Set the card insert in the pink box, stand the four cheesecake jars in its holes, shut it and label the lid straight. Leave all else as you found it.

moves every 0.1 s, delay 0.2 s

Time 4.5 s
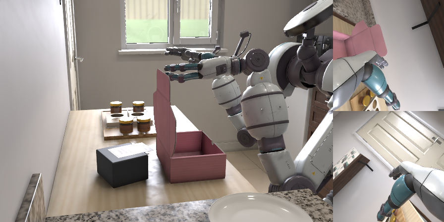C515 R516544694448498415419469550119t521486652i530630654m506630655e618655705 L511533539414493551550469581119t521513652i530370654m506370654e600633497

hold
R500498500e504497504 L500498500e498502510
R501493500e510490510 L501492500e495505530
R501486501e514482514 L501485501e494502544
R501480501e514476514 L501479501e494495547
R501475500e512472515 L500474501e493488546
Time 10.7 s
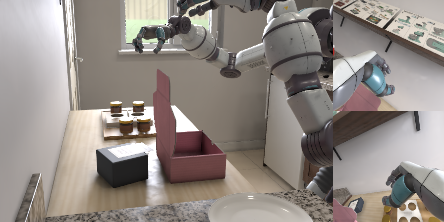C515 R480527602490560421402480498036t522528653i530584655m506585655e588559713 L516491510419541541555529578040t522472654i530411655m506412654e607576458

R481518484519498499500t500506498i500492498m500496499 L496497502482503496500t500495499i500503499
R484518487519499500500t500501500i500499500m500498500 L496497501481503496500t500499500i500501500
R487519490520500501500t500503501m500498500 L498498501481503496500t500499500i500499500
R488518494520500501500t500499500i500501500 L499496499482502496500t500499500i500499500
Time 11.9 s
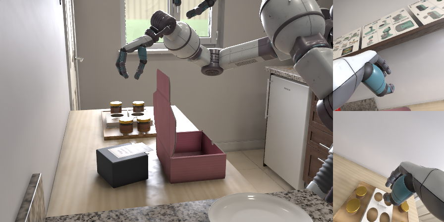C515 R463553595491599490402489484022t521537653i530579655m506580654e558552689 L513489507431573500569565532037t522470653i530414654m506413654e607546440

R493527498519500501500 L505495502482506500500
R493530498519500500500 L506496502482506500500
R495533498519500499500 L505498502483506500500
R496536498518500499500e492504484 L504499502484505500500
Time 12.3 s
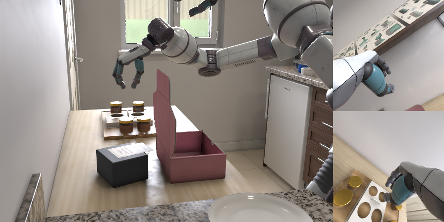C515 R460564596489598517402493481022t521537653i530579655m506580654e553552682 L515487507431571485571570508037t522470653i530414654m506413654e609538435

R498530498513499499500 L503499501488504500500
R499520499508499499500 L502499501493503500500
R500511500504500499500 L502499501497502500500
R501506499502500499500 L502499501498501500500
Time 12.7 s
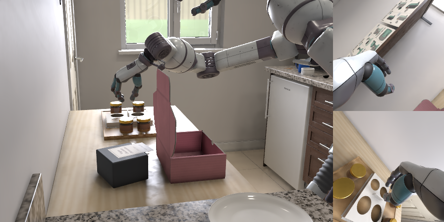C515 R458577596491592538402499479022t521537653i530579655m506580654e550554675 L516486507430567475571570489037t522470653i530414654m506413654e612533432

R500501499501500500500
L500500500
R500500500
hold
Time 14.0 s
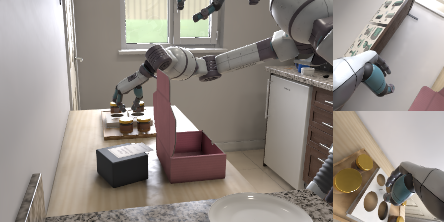C515 R459588599492591541402500480022t521537653i530579655m506580654e552558676 L516492502436569467577559474037t522470653i530414654m506413654e616530427

R499507503 L500503497
R500504502 L500502498499501499500
R500502501 L500501499
hold
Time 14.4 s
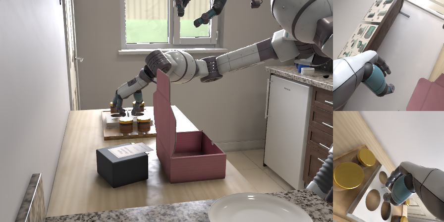C515 R459593601492591541402500480022t521537653i530579655m506580654e554559677 L516496500439570464579552468037t522470653i530414654m506413654e619528425

hold
Ri500499500
Rt500504500i500495500m500496500
Rt500505500i500494500
Ri500494500m500496500
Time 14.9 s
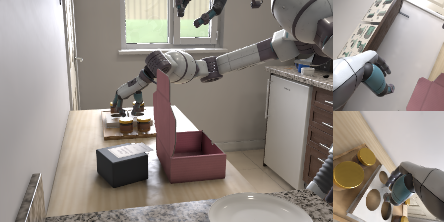C515 R459593601492591541402500480022t521537653i530579655m506580654e554559678 L517496500439570464579552467037t522470653i530414654m506413654e620528425

Rt500504500i500494500m500496500
Rt500504500i500494500m500496500
Rt500504500i500493499m500495500
Rt500504500m500495500
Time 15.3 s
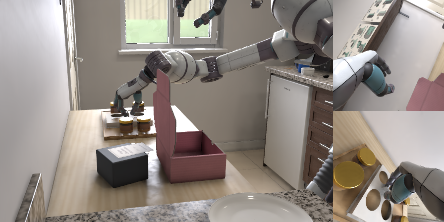C515 R459593601492591541402500480011t522542653i530571655m506575654e554559678 L517496500439570464579552467037t522470653i530414654m506413654e620528425

Rt500504500i500497500m500495500
Rt500499500i501500500m500495500
Rt500502499i500498499m500501500
Rt500506498i500496498m500501499
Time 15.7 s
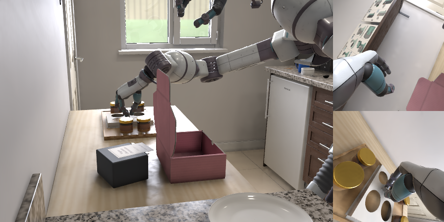C515 R459593601492591541402500480001t522546654i530566655m506568654e554559678 L517496500439570464579552467037t522470653i530414654m506413654e619528425

Rt501510497i499494498m500499499
Rt501510497m500498499
hold
R500495500i500493498 L500502498499500499500
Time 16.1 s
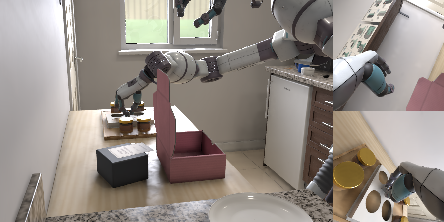C515 R459593601492591541402500480000t522547653i530566655m506568654e554559678 L516496500439570464579552467037t522470653i530414654m506413654e619528425

R500489500 L500504496497501498500
R500479500e496490501 L501509492493503495500
R500471500e494487500 L502514488490505492500
R501464499e493486498 L502518485488506491500
R502464498 L503520482488507490500
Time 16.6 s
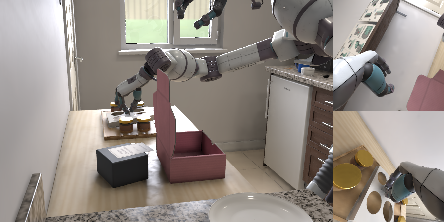C515 R459589601492591541402500480000t522547653i530565655m506568654e553558678 L517498498441571462580547463036t522470653i530414654m506413654e621528424

R510467492500496500500 L504520481488508489500
R522475482500490500500 L505520480488509489500
R534484474500486500500 L506519480488510489500
R540492470500484499500 L507518479488511489500
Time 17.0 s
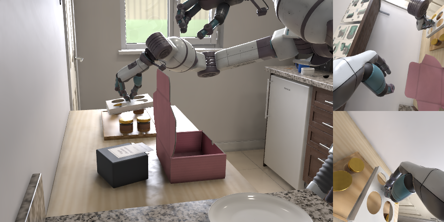C515 R461574600490591541402500478000t522547653i530565655m506568654e551552677 L518506490447571454581528448036t522470653i530414654m506413654e627525420

R543497467500483499500e503500505 L507518479489512489500
R543499466500482499500e502500504 L507518479490512490500
R543499466500482499500e501502500 L508517479490512490500
R543500467500482499500e501504498 L509517478490513490500
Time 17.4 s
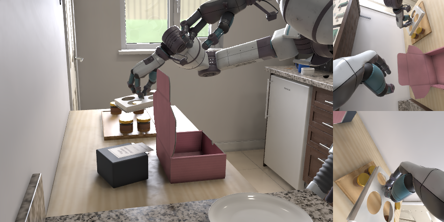C515 R476569587481591538410500456000t522547653i530565655m506568654e552552679 L521514482450571450574505433036t522470653i530414654m506413654e634524415

R543499467500482499500e500504498 L510516478491514491500
R544500467500482499500e498504495 L511516478493515491500
R543499466500482499500e496503492 L511515477494515492500
R542499466499482499500 L510514475494516492500
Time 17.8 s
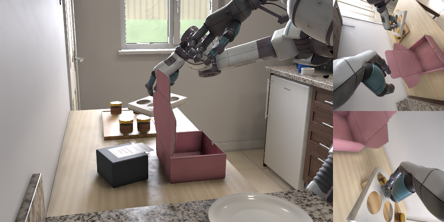C515 R491569575473590533423500437000t522547653i530565655m506568654e552553679 L524520474450570449561487422036t522470653i530414654m506413654e642523412

R540499465499482499500 L506518471496515490500
R538500463500482499500 L499521467498513487500
R531501460500481499500 L495524465500513486500
R524503456500481499500 L495524466502514487500e498502501
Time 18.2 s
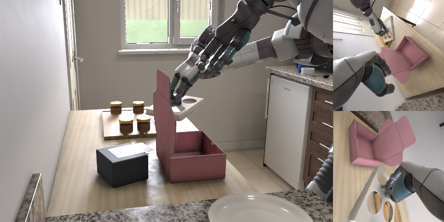C515 R511568558464590523444500417000t522547653i530565655m506568654e551555675 L529528462447572455536472411036t522470653i530414654m506413654e650524409

R515504453500481499500 L497523467504514489500
R509503450499481499500 L499520470505515491500
R504504449499482499500 L501519473506516493500
R500505448499482500500e489503464 L501517475507516495500
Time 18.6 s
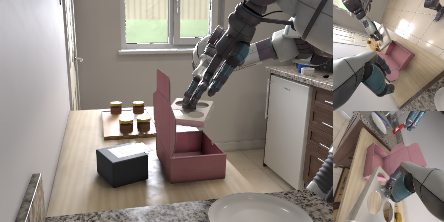C515 R521569542460590515466501406000t522547653i530565655m506568654e546558663 L528537450452581466515469406036t522470653i530414654m506413654e649525409

R498506448499482500500 L501517476509515496500
R497505448499482500500 L501515478510515498500
R497505450499483500500 L502513480510514500500
R497504454499484500500 L503511483509512502500
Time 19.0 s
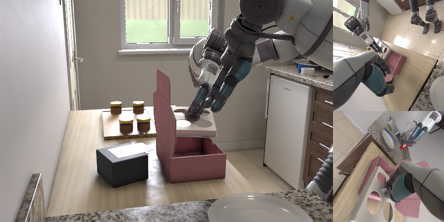C515 R523571517458591503495501400000t522547653i530565655m506568654e541560647 L529546438454588489486481403036t522470653i530414654m506413654e648529410

R499503465499488500500 L502507487507509502500
R499502478499492500500t502508498i499494497m500497499 L501505492505506501500
R499500489499496500500 L500502497
R499500496 L500501500500501500500
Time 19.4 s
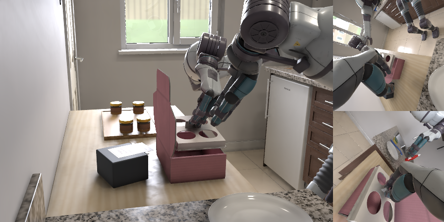C515 R522573498458591493517501402000t522547653i530565655m506568654e539561632 L530551432453588510469494405036t522470653i530414654m506413654e646534411

Le501497499
L501500500500500500500
R500500500500499500500
hold
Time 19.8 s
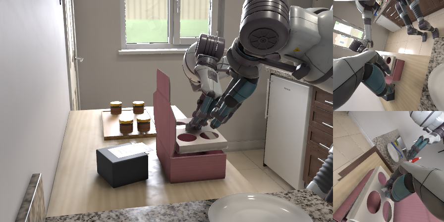C515 R522573495459591491521500402000t522547653i529565654m506568654e539561630 L530551431453587513466496406036t522470653i530414654m506413654e645534412

R499500500500500500500
hold
R496500500500501500500
R492500499501502501500 L500500499
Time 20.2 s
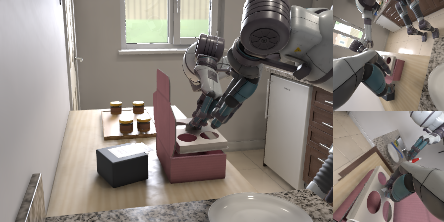C515 R522573495459591491522500402000t522547653i529565654m506568654e539561630 L530551431453587513466496406036t522470653i530414654m506413654e646534411

R490504498501503501500 L500500499501501500500
R491509497501503501500 L499500499
R495514496 L499501499
R499514495 L500501499501501501500
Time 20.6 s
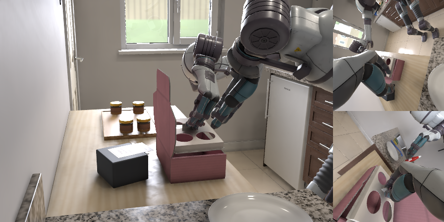C515 R519573495458590492520501402000t522547653i529565654m506568654e538560629 L530551431453587513466496406036t522470653i530414654m506413654e646534411

R501513497496500500500 L500501499
R501511501492500499500 L500501498501501501500
R500514505492500499500e509514520 L500500499502502501500
R499517506493500499500 L500500499
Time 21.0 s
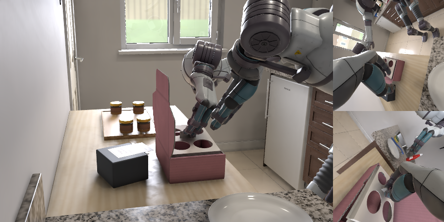C515 R518579493458590492517500402000t522547653i529565654m506568654e540564629 L530552430452586516465497406036t522470653i530414654m506413654e645534412

R499519504495500499500 L499501498501501501500
R501521502 L500502498501501500500
R501519500 L500501498501501500500
R500519500 L500501499
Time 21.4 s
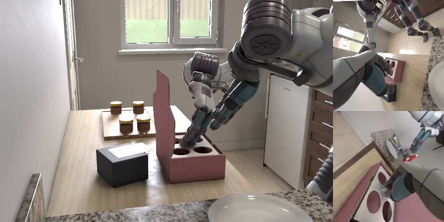C515 R517584494459590484517490402000t522547653i529565654m506567654e544570636 L530552430451586518463499407036t522470653i530414654m506413654e645535412

R500515500
R500512501 L500500500501501501500
R500508500
R500505500 L500501499500500500500
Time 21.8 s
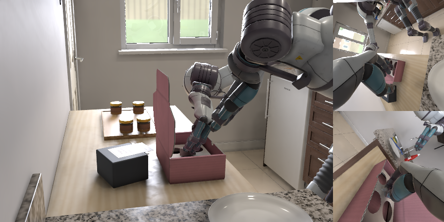C515 R518593494459590483517489402000t522547653i529565654m506567654e546574637 L530552430451585520462500408036t522470653i530414654m506413654e645535412

hold
hold
hold
R504500501
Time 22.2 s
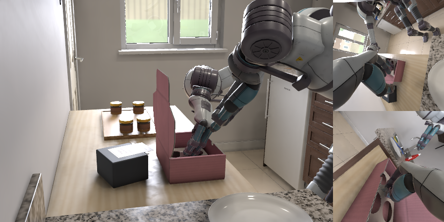C515 R518596494459590483517489402000t522547653i529565654m506567654e547575638 L529552429451585520461500408036t522470653i530414654m506413654e645535412

R509500502
R513500503
R514500503
R513500503
R510500502
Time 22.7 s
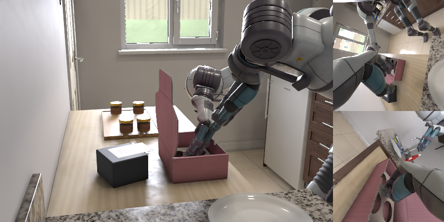C515 R520595495459590483517489402000t522547653i529565654m506567654e547575638 L529552429451585520461500408036t522470653i530414654m506413654e645535412

R506500501
R503500500
R502500500
hold
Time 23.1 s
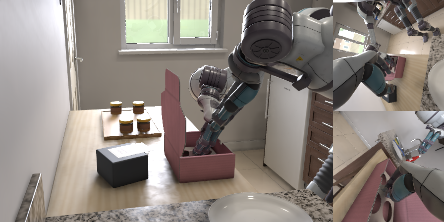C515 R525595496459590483517489402000t522547653i529565654m506567654e548576639 L530552429451585520461500408036t522470653i530414654m506413654e645535412

Rm500497498
hold
Rt501506498i500495498
R500499500t500502500i500498500m500499500
R501498501t500499500i500501500m500501500
R503493502
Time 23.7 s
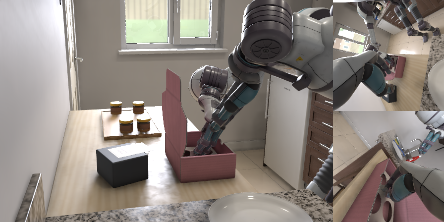C515 R526595496459590483517489402000t522547653i529565654m505567654e548577639 L530552429451585520461500408036t522470653i530414654m506413654e645535412

R505486502i500501499m500501500
R507475502t500499500i500501500m500502501
R506466505t500497500i500503500m500504500
R500464515t500493500i500509500m500507500
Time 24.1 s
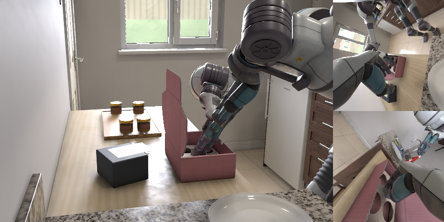C515 R527592497459590483517489402002t521545653i529567654m505568654e547575640 L529552429451585520461500408036t522470653i530414654m506413654e645535412

R492469527501502500500t500491500i500512500m500509500
R487480540501503500500t500489500i500513500m500511500e499482535
R484489549500503500500t500489500i500512500m500511500
R483494553501503500500t500489500i500511500m500511500
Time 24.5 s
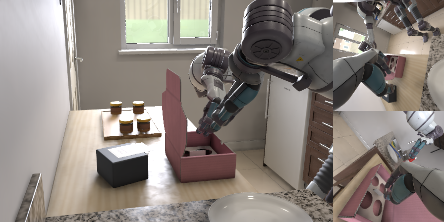C515 R527579503459590484516490402016t521539653i529575654m505576654e545569643 L530552429451585520461500408036t522470653i530414654m506413654e645535412

R483494553501503501500t500489500i500511501m500511501
R482494552501503501500t500489500i500511500m500511500
R480495552501504500500t500490500i500510500m500510500
R475496550501504500500t500494500
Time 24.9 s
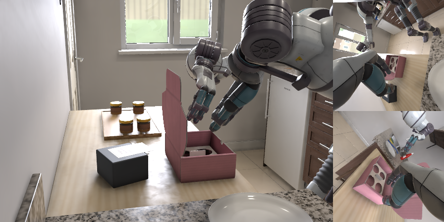C515 R521575522457589486512490401041t521527653i530589654m505588654e548563664 L529552430451585520461500408036t522470653i530414654m506413654e645535412

R471498547501504501500
R466500544501503501500e515483533
R461501540501503501500e513484527
R457501536500504501500e510487520
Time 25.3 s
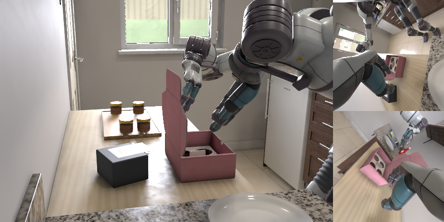C515 R510573546455589489507491401063t521516653i530600655m505600654e556557682 L530552429451585520461500408036t522470653i530414654m506413654e645535412

R457503534501504500500
R458504532501503500500
R462503528501503501500
R473503520
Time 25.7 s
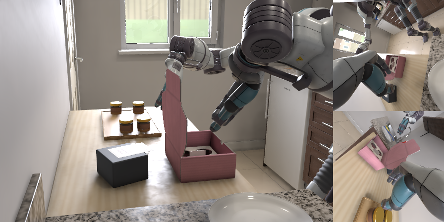C515 R493574562454589492502492400064t521516653i530600655m505600654e560551692 L530552429451585520461500408036t522470653i530414654m506413654e645535412

R484501512500502501500
R492500506
hold
hold
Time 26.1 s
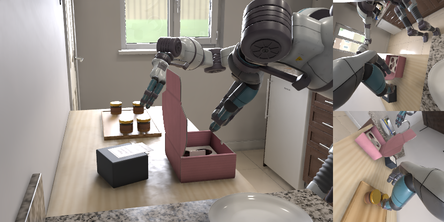C515 R480575571454588493499492400064t521516653i530600655m505600654e561550694 L529552429451585520461500408036t522470653i530414654m506413654e645535412

hold
R499506501
R498513502
R497523504
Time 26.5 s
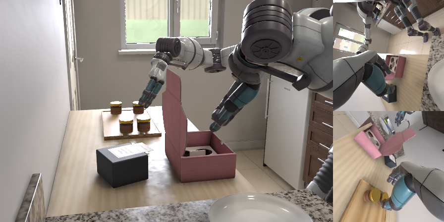C515 R480575572453588494499492400064t521516653i530600655m505600654e562550694 L530552429451585520461500408036t522470653i530414654m506413654e645535412

R496530505
R496531504
R497526502
R499519500
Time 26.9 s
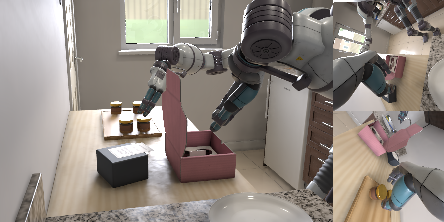C515 R478585574453588494499492400064t521516653i530600655m505600654e563553695 L530552429451585520461500408036t522470653i530414654m506413654e645535412

R500513500
R500507500
R500504500
hold
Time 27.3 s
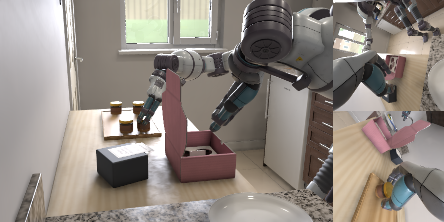C515 R478592574453588494499492400064t521516653i530600655m505600654e565556695 L529552429451585520461500408036t522470653i530414654m506413654e645535412

hold
hold
Rt500506500i500496500m500497500
Rt500509500i500493500m500493500
Rt500506500i500490500m500490500
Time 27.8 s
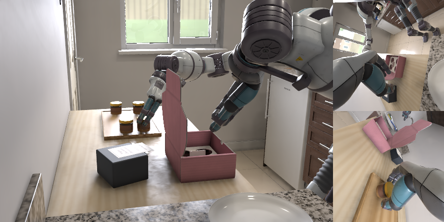C515 R478593574453588494499492400063t521516653i530600655m505600654e565556695 L529552429451585520461500408036t522470653i530414654m506413654e645535412

Rt500504500i501500500m500495500
Rt500499500i500503500m500499500
Rt501505500i500497500
Rt501510498i500491499m501498499
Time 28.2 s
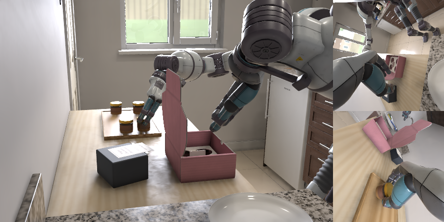C515 R478593574453588494499492400051t521522653i530594655m505592654e565556695 L530552429451585520461500408036t522470653i530414654m506413654e645535412

Rt501514498i500489499m501496499
R500497500m500495499
R500491500t501514498i499490499m500494499e498493501
R500480500
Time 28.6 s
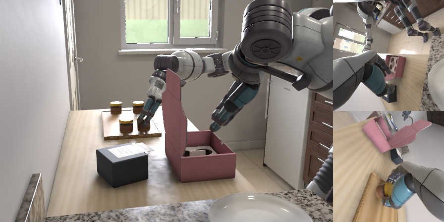C515 R478593574453588494499492400048t522524653i530592655m506593654e565556695 L529552429451585520461500408036t522470653i530414654m506413654e645535412

R501469500500500501500
R504463498i500491498
R509462494500501500500
R519470486500502500500
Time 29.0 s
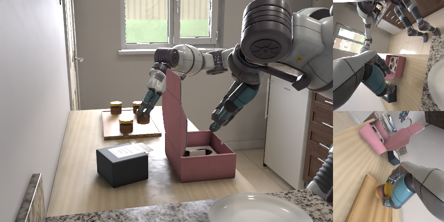C515 R478583574452588494499492400047t522524653i530592655m506592654e564553695 L529552429451585520461500408036t522470653i530414654m506413654e645535412

R532484475500504500500
R540494468500505500500
R543497466500504500500
R542497466501504500500
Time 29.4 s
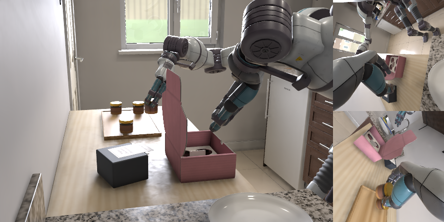C515 R488573566452588496494492400047t522524653i530592655m506592654e562551693 L529552429451585520461500408036t522470653i530414654m506413654e645535412

R540497463500504500500e486511475
R535498460500505500500
R529499456500505500500
R522500451500505499500
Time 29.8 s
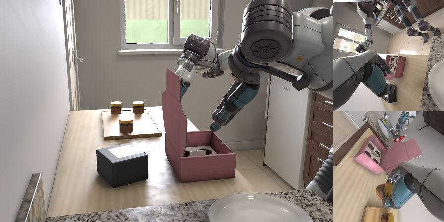C515 R505572551452588499488492401047t522524653i530592655m506592654e557556685 L530552429451585520461500408036t522470653i530414654m506413654e645535412

R514501447500505500500
R508502446500504500500
R504503446500504500500e483510441 L500500500
R502503448500504500500e486506444
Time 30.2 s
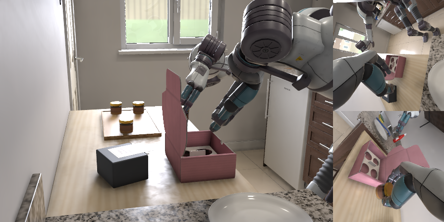C515 R513572531452588503480493402047t522524653i530592655m506592654e549563664 L529552429451585520461500408036t522470653i530414654m506413654e645535412

R501502452500504501500
R501501462500503501500
R501501475500502501500
R500501488
